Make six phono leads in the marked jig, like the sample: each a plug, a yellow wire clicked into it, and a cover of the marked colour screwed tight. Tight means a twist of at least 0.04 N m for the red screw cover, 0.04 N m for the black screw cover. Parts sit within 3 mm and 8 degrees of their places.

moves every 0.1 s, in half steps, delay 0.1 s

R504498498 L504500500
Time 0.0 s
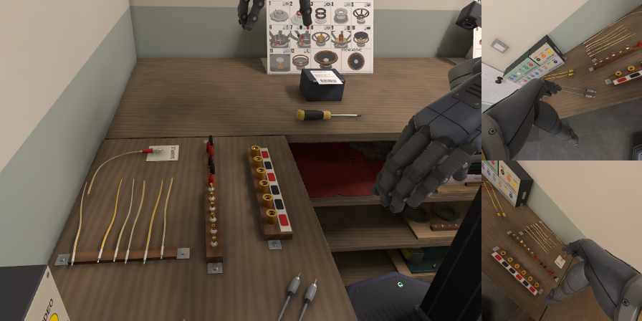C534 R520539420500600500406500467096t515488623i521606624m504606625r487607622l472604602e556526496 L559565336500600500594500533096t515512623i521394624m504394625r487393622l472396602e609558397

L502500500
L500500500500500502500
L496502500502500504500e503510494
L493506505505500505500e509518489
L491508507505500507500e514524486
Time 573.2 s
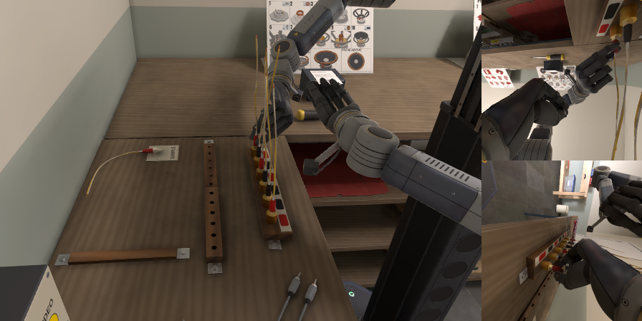C534 R515607432433561458553500415001t515535624i516557625m507545563r490542556l478542551e579535522 L542575430454454576461434436000t515459623i522449626m504450625r488449622l473447609e612589321

R500498500500490500500t500499500i500501500r501499500
R497498504500452500500t500498500i500502500
R493498507500414500500t500497500i500503500
R487498508500396500500t500497500i500503500
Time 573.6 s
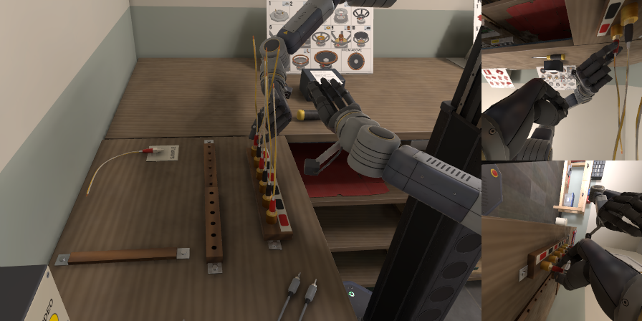C534 R515607433445561443572500430004t515533624i516559626m507545563r491542556l478542551e573534523 L543575430454454576461434436000t515459623i522449626m504450625r488449622l473447609e612589321

R484500504500394500500t500499500i499504500m500500502r500499502l500499501
R486500500500394500500
R487498496502394502500m500499505r499500503l500499504
R489498493502394502500t500499500m500499505r499499503
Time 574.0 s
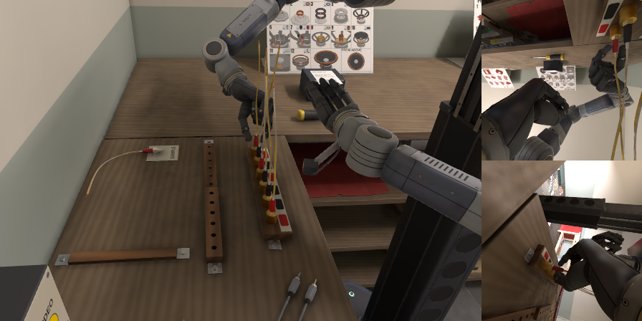C534 R514607433502561421600500503008t515531624i516563626m507545564r491541558l478541552e537534516 L542575430454454576461434436000t515459623i522449626m504450625r488449622l473447609e612589321

R491500491500394500500m500501504r500498503
R491500489500394500500m500501504r500500505l501498503
R492500487502394500500l501499504e404488365
R496500484502392502500r500501503
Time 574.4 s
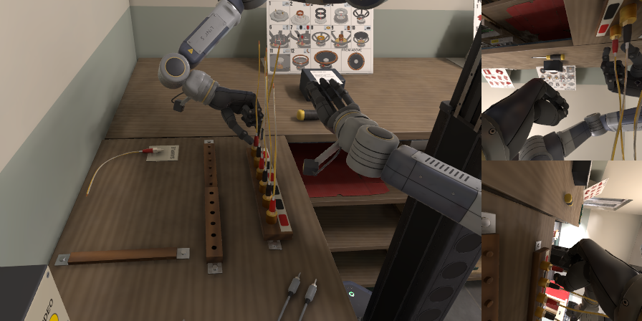C534 R513607433558561446568500574009t515530624i516564626m507545570r490540563l479539556e508533492 L542575430454454576461434436000t515459623i522449626m504450625r488449622l473447609e612589321

R498500486500402502500m499500502r500500502l500500502
R501498492500442500500r500500502
Rm500500502
hold
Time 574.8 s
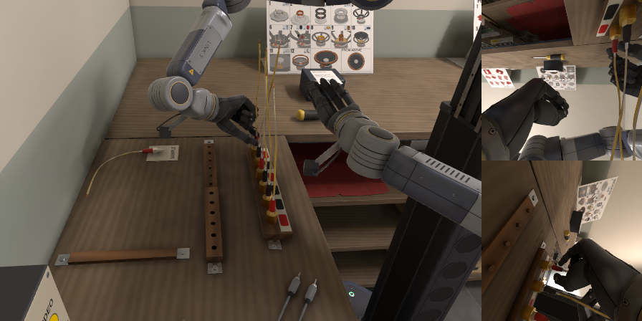C534 R513607432578561486518500598009t515530624i516564626m506544572r490540566l479539559e497531469 L542575429454454576461434436000t515459623i522449626m504450625r488449622l473447609e612589321

Rm500499501
Rm500499501
Ri500498499
R502500498500500502500t500504501i500493500
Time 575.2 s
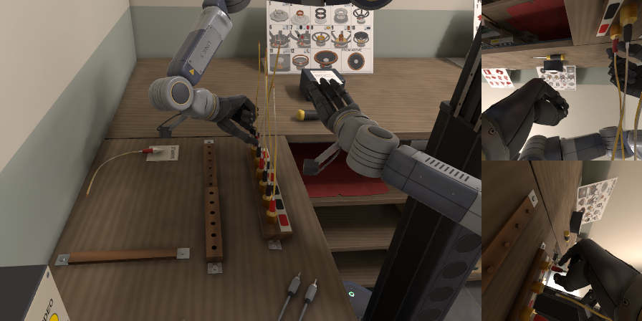C534 R513607432578561486518500598008t515530624i516563626m506544574r490540566l478539559e497531468 L542575430454454576461434436000t515459623i522449626m504450625r488449622l473447609e612589321

Rt500504500i500495500
Rt500505500i500495500
R502502500t500505500i501493500
R502502504500528500500t500501500i500498500
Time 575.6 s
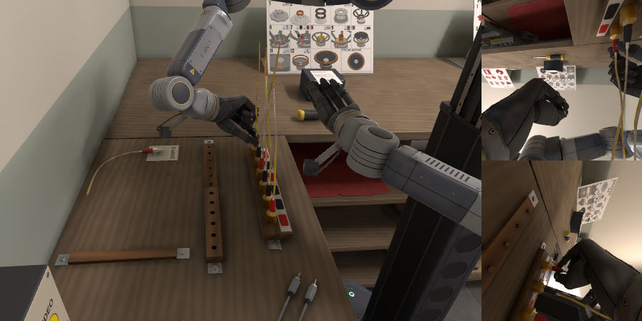C534 R513607432577562486518500598002t515534625i516558626m506544574r490540566l478539559e497531468 L542575430454454576461434436000t515459623i522449626m504450625r488449622l473447609e612589321

R505502509500570500500t501504498i501493497m500500499r500500499
R508502515500598500500t502508497i502490495m500500497r500500497l501500497
R512502513498604500500
R513500510500604500500m500500497r500500497
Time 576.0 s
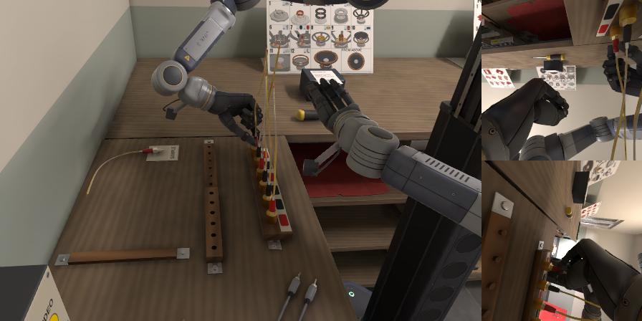C534 R513608432558562447567500574001t514534624i516556625m506544572r490540564l479539558e503533484 L542575429454454576461434436000t515459623i522449626m504450625r488449622l473447609e612589321

R515500506500606500500i501492498m500500497r500500497l501500498e616500622
R517500504500606500500m500500497r500500497l501500498
R516500502500606500500
R516500498500604500500m500500497r500500497l500500498
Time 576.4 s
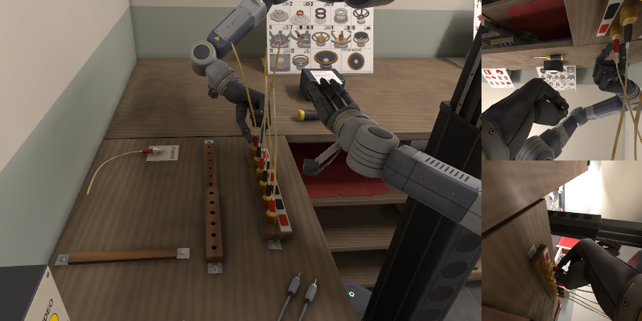C534 R514608433503562421600500504001t514535624i516557626m506544569r491540561l480539555e528533511 L542575430454454576461434436000t515459623i522449626m504450625r488449622l473447609e612590321

R515500494500604500500
R515500492500606500500
R515500490500606502500t503507498i502491497m500500497r499501498l500501498
R509498491500576502500
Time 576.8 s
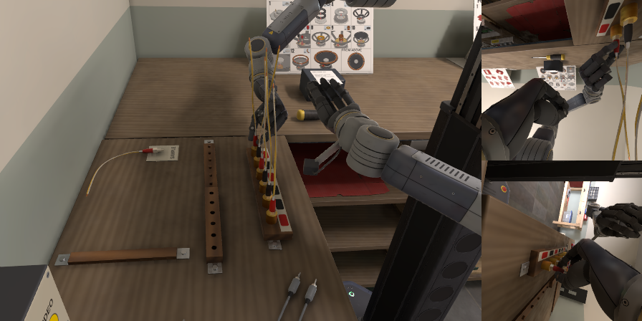C534 R515608433445562443572500430000t514535624i516557626m507544566r491540558l479539553e564534523 L542575430454454576461434436000t515459623i522449626m504450625r488449622l473447609e612590321

R503498496500534500500
Rm500501498r500501499l500501499
hold
hold
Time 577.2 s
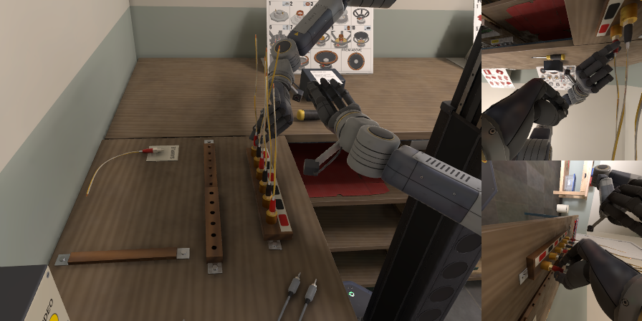C534 R515608432433562459552500415001t516535624i517557626m507545563r490541557l478541551e579535522 L542575430454454576461434436000t515459623i522449626m504450625r488449622l473447609e612590321

Rt501506498i501493497r500501500l500501500
R502498500500492502500t500502499i500497499l500501500
R499498504500454502500t500499500i500501500r500499500l500499500
R493498507500416500500t500498500i500502500r500499500l500499500
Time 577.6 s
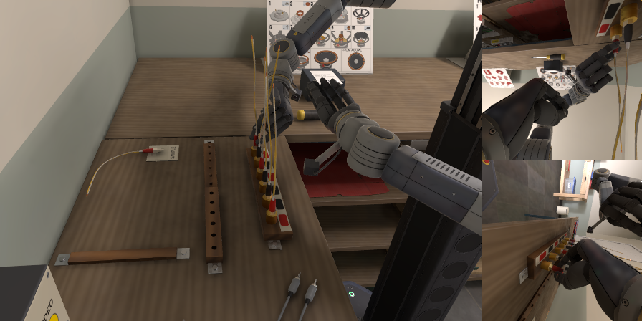C534 R515607432436561454558500419002t515534624i516558626m507545563r490542557l478542551e578535522 L542575430454454576461434436000t515459623i522449626m504450625r488449622l473447609e612590321

R487498508500398500500t500497500i500503500
R484500504500394500500t500496500i500504500
R486498500502394500500t500498500
R487498496502394500500m500500501r500500501
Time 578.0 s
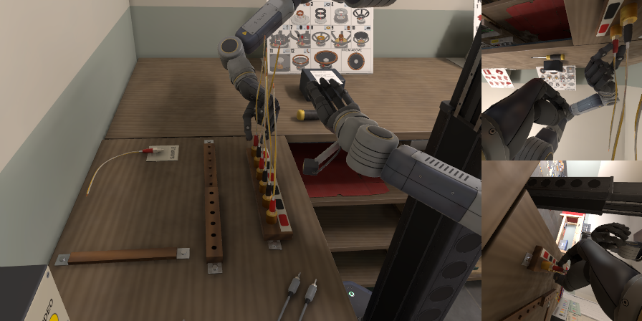C534 R514607433485561422598500481008t515531624i517562626m507545563r490541557l478541551e547534520 L542575430454454576461434436000t515459623i522449626m504450625r488449622l473447609e612590321

R489498493500394500500i499502499m500498503r500500503l501499502
R489500491500394500500m500499506r500499504l501499505
R491500489502394502500i499501500m500498505r500500506
R492500487502394502500m500500506r500500505
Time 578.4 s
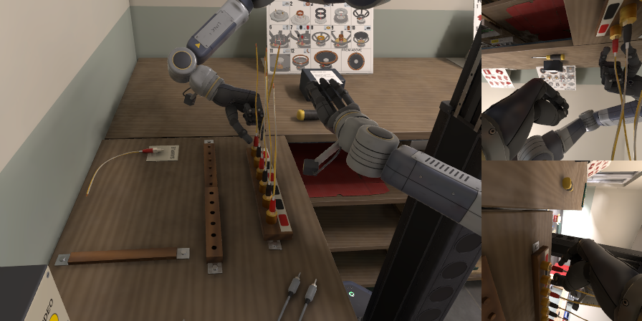C534 R513607433545561435582500558008t515531624i516564625m507543567r490540560l479540555e514534500 L542575430454454576461434436000t515459623i522449626m504450625r488449622l473447609e612590321

R496500486502394500500i500499500m500500505l500500502
R498500486502402500500m500501504r500500502e441480368
R501500490500438502500r500500502l500500502e467478413
R502500498500478502500m500500502
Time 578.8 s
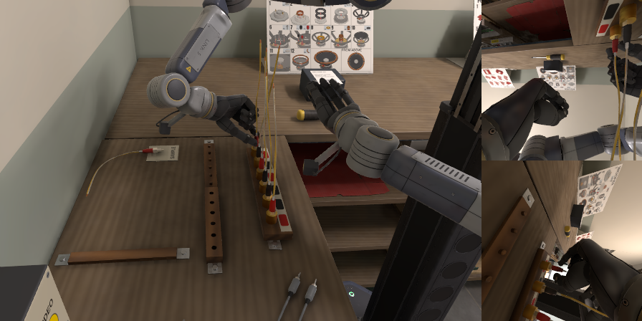C534 R513607432577561483522500598008t515531624i516564625m507543573r490540565l478540557e497531471 L542575429454454576461434436000t515459623i522449626m504450625r488449622l473447609e612590321

Rl500500502
hold
hold
hold
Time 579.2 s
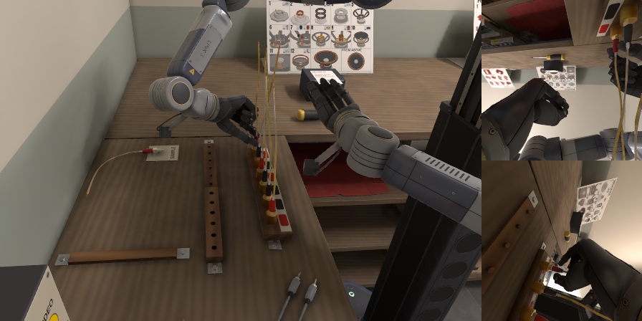C534 R513607432577562486518500598008t515531624i516563625m507543574r490540566l478540559e496530468 L542575430454454576461434436000t515459623i522449626m504450625r488449622l473447609e612589321

R502498498500500500500t500501500i500498500
Rt500503500i500495500
R504500500t500503500
R504502501500508500500t499503500i500495500
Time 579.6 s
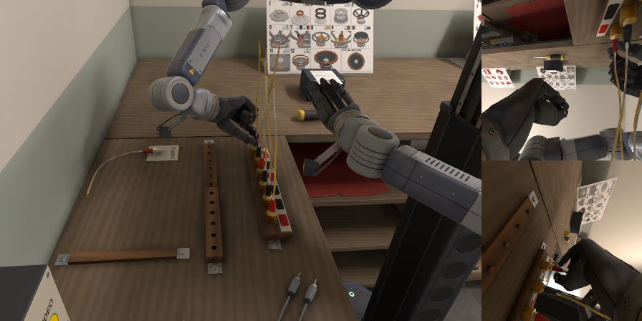C534 R513607432577562486518500598004t515532624i516560626m507543574r490540566l478540559e496530468 L542575429454454576461434436000t515459623i522449626m504450625r488449622l473447609e612589321

R505502507500544500500t500503500i501495500
R505502511500584500500t500503500
R508500515500602500500t501502500i501497499
R512500513498606500500t501506498i501493497m500500498r500500498l501500498
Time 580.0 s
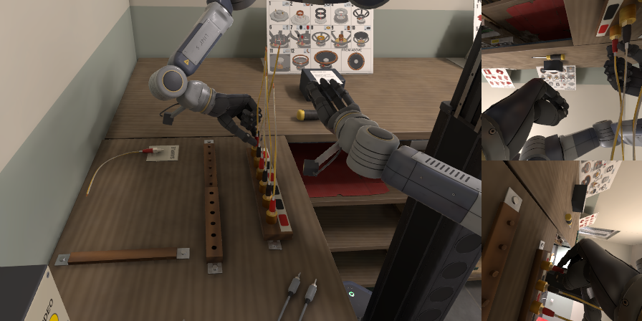C534 R513608432565562455557500582001t515534624i516558626m507543574r490540566l478540559e501531479 L542575429454454576461434436000t515459623i522449626m504450625r488449622l473447609e612589321

R515500508498606500500t501508497i501492496m500500497r500500497e601502626
R517498504500604500500t502509497i501491497m500500497l501500497
R516498502500604500500m500500497r500500497
R516500500500604500500m500500497r500500497l500500498
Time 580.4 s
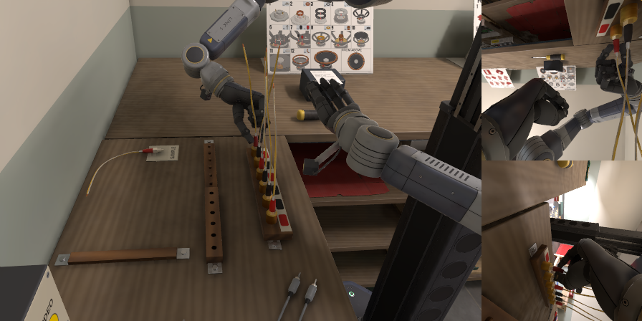C534 R514608433512562422599500516000t515535624i516557625m507543571r490540563l479540557e522532507 L542575430454454576461434436000t515459623i522449626m504450625r488449622l473447609e612589321

R516500496500604500500m500500497r500500497l500500498
R515500494500604500500
R515500490500606502500m500500497r500500497l500501498
R513498488500598502500
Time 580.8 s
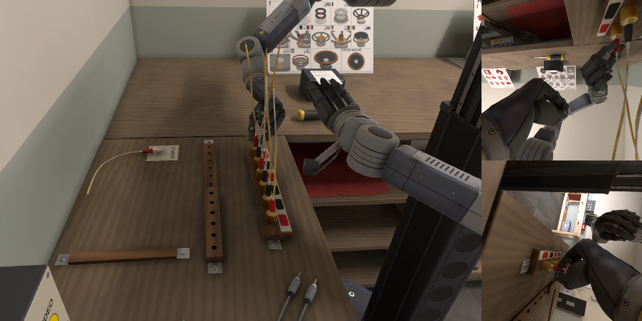C534 R515608433453562437580500440000t515535624i516557626m507543568r491540560l479540554e557533522 L542575430454454576461434436000t515459623i522449626m504450625r488449622l473447609e612589321

R507498493500560500500m500500497l500501498
R502498498500520500500m500500497r499501498l500501498
hold
hold
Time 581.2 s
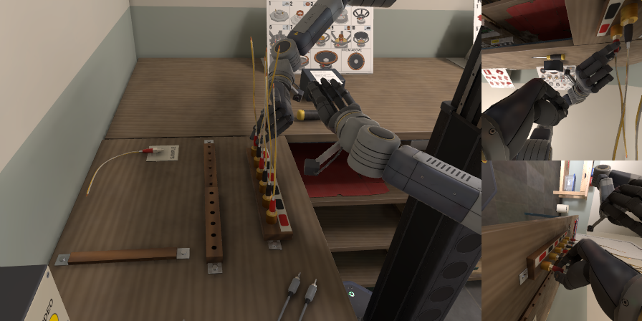C534 R515608432433562459552500415000t516535624i516557626m507544564r490541557l478541552e578534522 L542575429454454576461434436000t515459623i522449626m504450625r488449622l473447609e612589321

Rm500501499r500502499
Rt500505499i501494498r500501500
Rt500501500i500498500m500500501r500499500
R500498500500486502500t500499500i500501500m500499501
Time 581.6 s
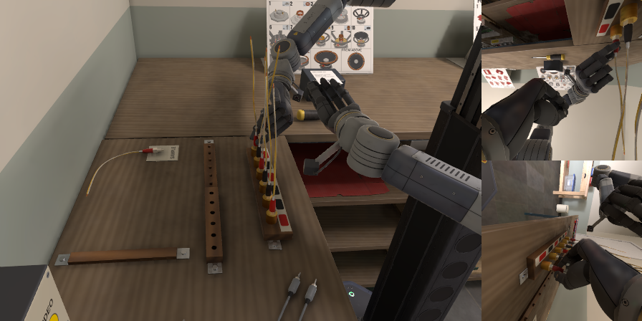C534 R515608432433562459552499415001t516535624i516558626m507544563r490542556l478542551e578534522 L542575430454454576461434436000t515459623i522449626m504450625r488449622l473447609e612589321

R497498504500446502500t500497500i500502500
R491498507500410500500t500496500i500503500
R487498508502396500500
R484500504502394500500t500499500i499504500m500500502r500500502l500499501
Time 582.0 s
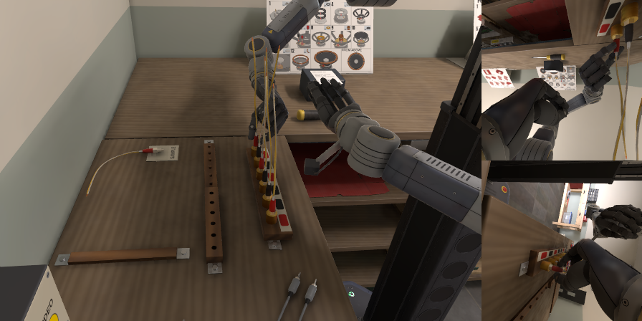C534 R515607433458561433585500448005t515532624i516560626m507544564r490540556l478542551e563532523 L542575430454454576461434436000t515459623i522449626m504450625r488449622l473447609e612589321

R486500500500394500500t500501500
R489498495500394500500t500501500m500500502l500500501
R489498493500392500500t499500500m500499503r500500503l500500502
R489500491502392500500t500499500m499498504r500499504l501499505
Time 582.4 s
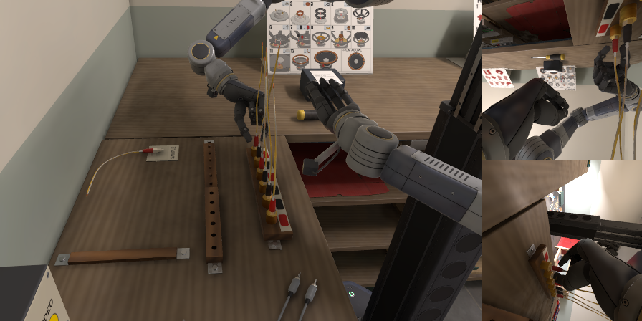C534 R514607433519561423597500525007t515532624i515564626m507543566r490540558l478541553e527532511 L542575430454454576461434436000t515459623i522449626m504450625r488449622l473447609e612589321

R490500487502394500500m499498504
R494500487500394502500m500500502r500500502l500500503
R496500486500394502500m500500502r500500502l500500502
R499500488502406502500r500500502
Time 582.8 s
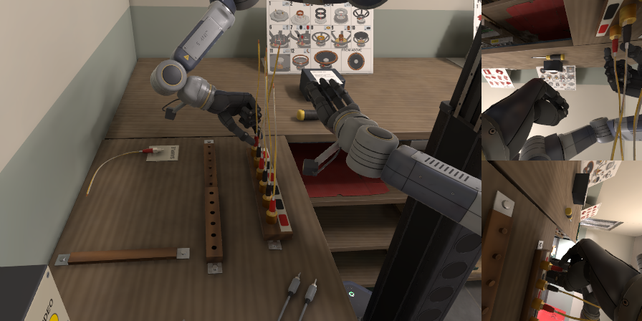C534 R513607432569561461549501587007t515531624i515564626m507542570r490540562l478540557e503532484 L542575430454454576461434436000t515459623i522449626m504450625r488449622l473447609e612589321

R499500492502446500500m500501502r500500502
Rr500500502l500500501
R502500502
Rm500501501r500501501l501499501
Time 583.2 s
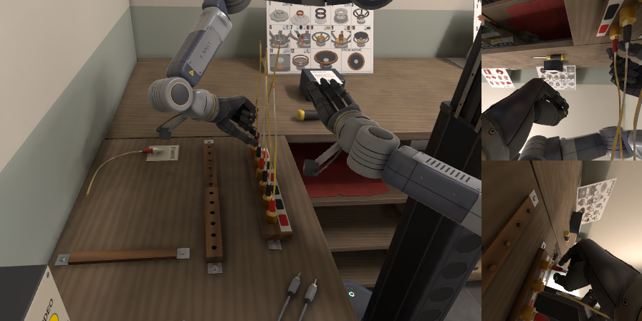C534 R513607432578561486518500598007t515531624i515564626m507542572r490539565l478540559e497531468 L542575429454454576461434436000t515459623i522449626m504450625r488449622l473447609e612589321

Rm500501501
Ri501496499m499501502
Rt500504500i501493499
R502500500500500502500i501494500
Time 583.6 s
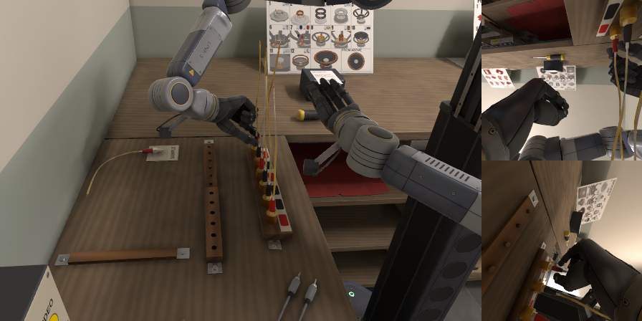C534 R513607432578561486518500598007t515531624i516562625m506543574r490540566l479539560e497531468 L542575429454454576461434436000t515459623i522449626m504450625r488449622l473447609e612589321

R502500502i500496500
R502500502t499503500i500495500
R505502505500532500500t500501500i500497499e510498533
R507502509500576500500t501506498i501494497m500500498r500500498l500500498
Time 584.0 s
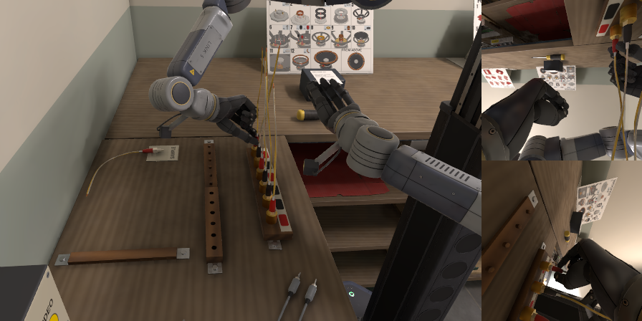C534 R513607432577562484521500598001t515534624i516557626m506544575r490540566l479539560e497531468 L542575429454454576461434436000t515459623i522449626m504450625r488449622l473447609e612589321

R508502513498600500500t502508497i502492496m501500497r500500497
R512502513498604500500i501492497r500500497l501500497
R513500510500604500500t502508498i501492498m500500497r500500497
R515500506500604500500m500500497r500500497l501501497
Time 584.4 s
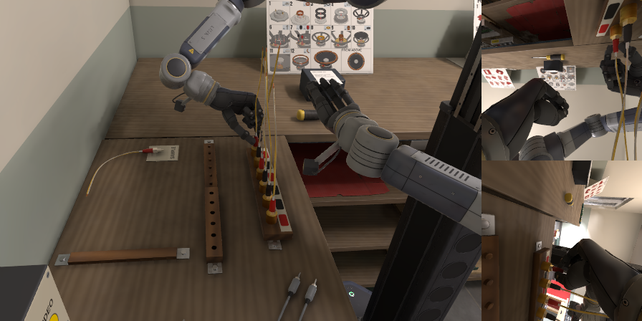C534 R514608433546562436581500558000t514535624i516556625m507544572r490540563l479539557e508532492 L542575430454454576461434436000t515459623i522449626m504450625r488449622l473447609e612589321

R516500502500604500500m500500497r500500497
R518500498498606500500e651500592
R518500496498606500500m500500497r500501497l500500498e664500572
R515500494500604500500
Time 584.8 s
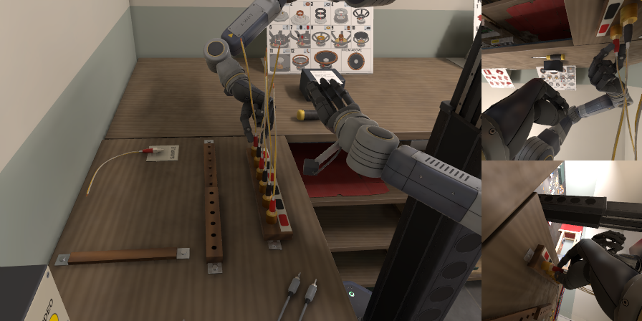C534 R514608433485561422598500481000t514535624i516557625m507544569r490540560l479540554e537533516 L542575430454454576461434436000t515459623i522449626m504450625r488449622l473447609e612589321

R515500492500604500500
R513500488500604502500m500500497r499501498l500501498
R507500491500572502500
R501498496500530500500
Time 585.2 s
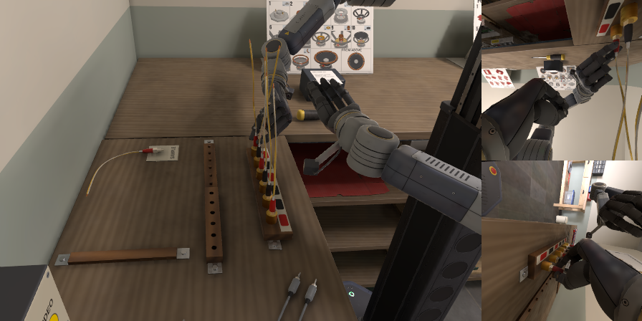C534 R515608432439561450563500423000t514535624i516557625m507544566r490541557l479540552e573534523 L542575430454454576461434436000t515459623i522449626m504450625r488449622l473447609e612589321

Rm500501498r500502499l500501499
hold
hold
Rt501506498i501494498
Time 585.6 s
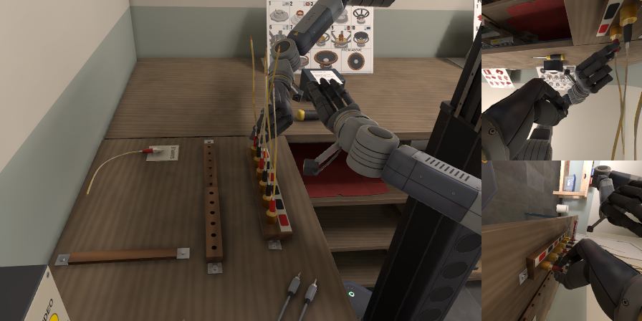C534 R515607432433562458552500415001t515535624i516557625m507545563r490543556l478542551e578534522 L542575430454454576461434436000t515459623i522449626m504450625r488449622l473447609e612589321

R500498502500492502500t500502499i500498499
R497498504500454502500t500499500i500501500r500499500
R491500507502416500500t500498500i500502500
R487500508502398500500t500497500i500503500
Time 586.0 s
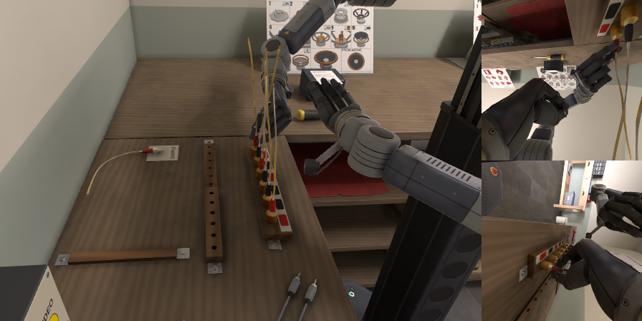C534 R515607433444561444571501429003t515534624i516558626m507545563r490543556l478542551e573534523 L543575430454454576461434436000t515459623i522449626m504450625r488449622l473447609e612589321

R484498504500394500500t500496500i499503500
R486498500500394500500t500498500
R488498498502394500500
R489498493502394500500i500502500m500498503r500500503l500500502
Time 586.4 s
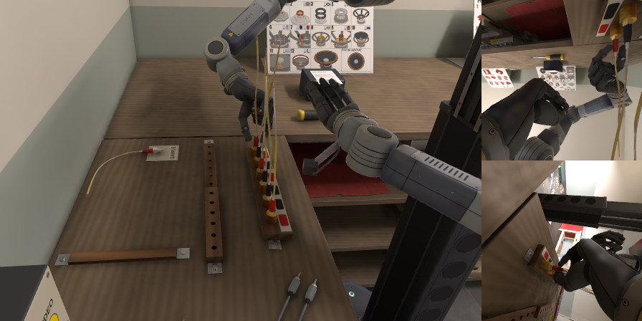C534 R514607433500561421600501501008t515531624i515561626m507545563r490542556l478542551e538533516 L542575430454454576461434436000t515459623i522449626m504450625r488449622l473447609e612589321

R489500491502394500500m500498504r500499504l500499503
R491500489500392500500m500499507r500497504l501498506
R492500487500392500500m500500506r500499505l500499504
R496500486502394502500m500500503r500500504l500500503
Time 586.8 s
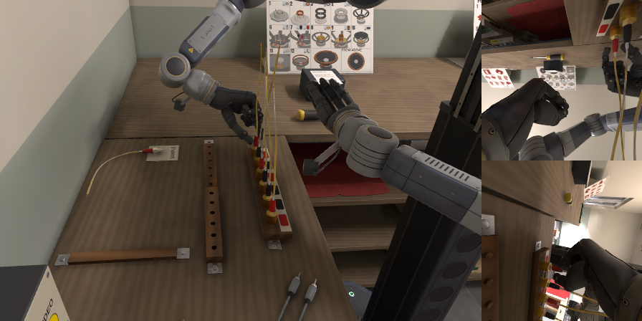C534 R513607433557561446568501573007t515531624i515563626m507543569r490540560l479540555e508533492 L542575430454454576461434436000t515459623i522449626m504450625r488449622l473447609e612589321

R498498486502402502500m500500502r500501503l500500502
R501498490500438500500m499500502r500500502
R502500498500478500500r500500502l500500501
Rm500500502l500500501
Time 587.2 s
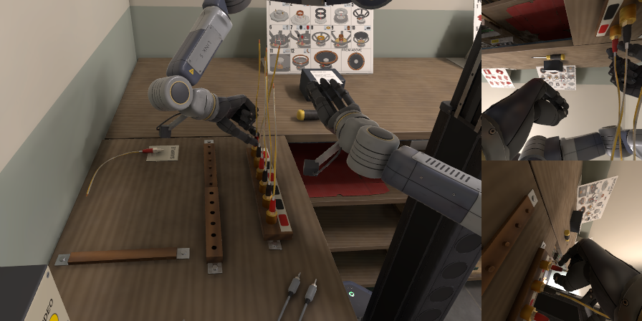C534 R513607432578561486518500598007t515531624i515563626m506543572r490541564l478540558e497531469 L542575429454454576461434436000t515459623i522449626m504450625r488449622l473447609e612589321

Rm500501502r500500501
hold
Rl501499501
Ri500498500r500500501
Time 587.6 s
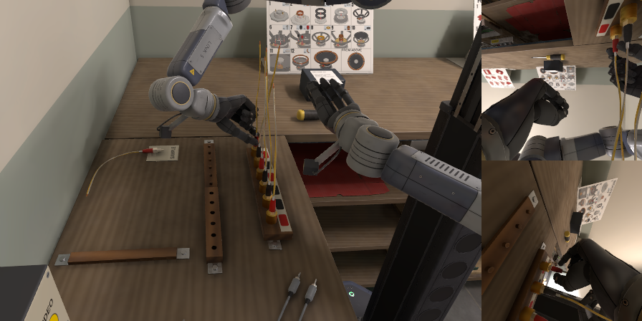C534 R513607432578562486518500598008t515531624i515563626m506544574r490541565l478540559e497531469 L542575430454454576461434436000t515459623i522449626m504450625r488449622l473447609e612589321

Rt500504501i500494500
hold
Rt500504500i501494500
R502500498500502500500t500506500i501494500
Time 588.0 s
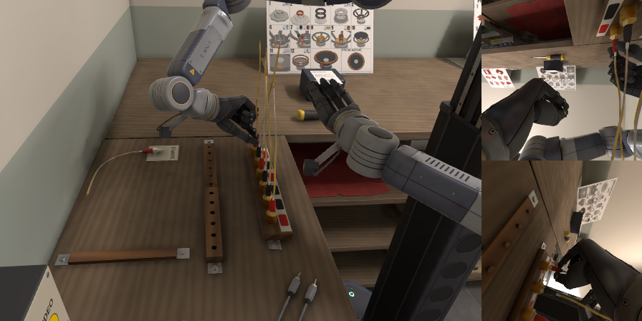C534 R513607432578562486518500598002t515534625i516558626m506544574r490540566l479539560e497531469 L542575429454454576461434436000t515459623i522449626m504450625r488449622l473447609e612589321

R504502503500532500500t500503499i500497499
R507502509500574502500t501506498i501493497m500500499r500500499l500500499
R510502513500600500500t502509497i502490496m500500497r500500497l500500497e555508618
R512502515498606500500l501500497e577504629
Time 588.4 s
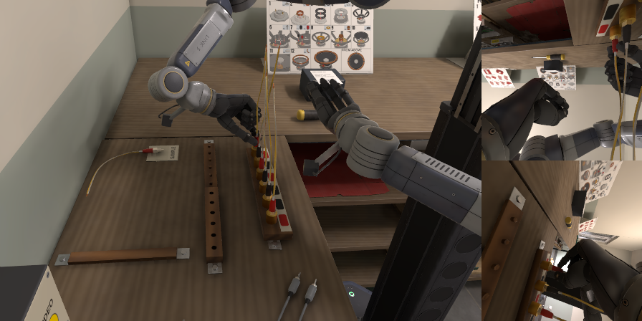C534 R513607432567562459552500585000t515535625i516557626m506544574r490540566l479539559e500532478 L542575429454454576461434436000t515459623i522449626m504450625r488449622l473447609e612589321

R513500510498606500500m500500497r500500497
R515500506500606500500m500500497r500500497l501501497
R516500502500604500500t502509497m500500497
R516500500500604500500i501491497m500500497r500500497l500500498
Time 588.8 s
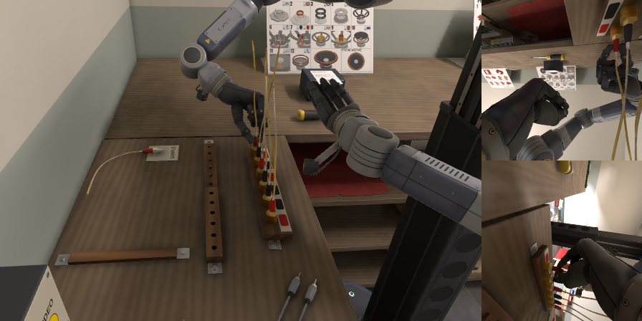C534 R514608433517562423598501522000t515535625i516557626m506544569r490540562l479540555e521533506 L542575430454454576461434436000t515459623i522449626m504450625r488449622l473447609e612590321

R516500498498606500500m500500497r500500497l500500498
R517502494498606500500
R515502490500606500500m500500497r499501497l500501498
R513500488500604500500
